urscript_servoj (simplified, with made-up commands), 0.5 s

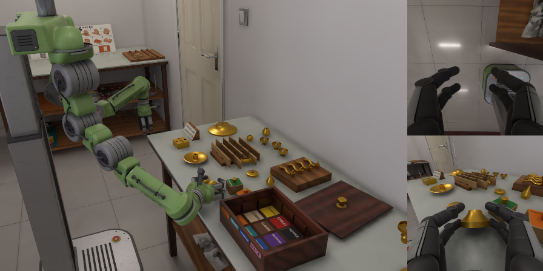R joints 61 -3 59 24 120 -131 33, 463 -414 821, 67 70 -25, 72 -69 0, 36, tips 18 -26 147, 18 26 147, -18 33 147, -18 -33 147. L joints 25 -25 59 74 52 -138 118, 402 343 741, 0 0 -100, 0 -100 0, 57, tips 18 36 147, 18 -37 147, -18 -37 147, -18 37 147. Torso joints 620. Base. Camera 53 -1381 1495, 34 84 -42, 92 -38 -2
right: servoj([1.0711, -0.0569, 1.0367, 0.4187, 2.0880, -2.2866, 0.5778])
right: rq_move(181)
right: set_thumb([0.018, -0.026, 0.147])
right: set_index([0.018, 0.026, 0.147])
right: set_middle([-0.018, 0.033, 0.147])
right: set_ring([-0.018, -0.033, 0.147])
left: servoj([0.4280, -0.4434, 1.0302, 1.2934, 0.9115, -2.4024, 2.0541])
left: rq_move(139)
left: set_thumb([0.018, 0.036, 0.147])
left: set_index([0.018, -0.037, 0.147])
left: set_middle([-0.018, -0.037, 0.147])
left: set_ring([-0.018, 0.037, 0.147])
set_torso([0.620])
set_base([0.000, 0.000, 0.0000])

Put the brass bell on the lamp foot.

right: servoj([1.0792, -0.0692, 1.0560, 0.4430, 2.0193, -2.2859, 0.5869])
right: set_index([0.018, 0.027, 0.147])
right: set_middle([-0.018, -0.009, 0.130])
right: set_ring([-0.018, 0.009, 0.130])
left: servoj([0.4275, -0.4421, 1.0296, 1.2922, 0.9111, -2.4022, 2.0544])
left: set_thumb([0.018, 0.037, 0.147])
set_base([0.000, 0.000, 0.0001])
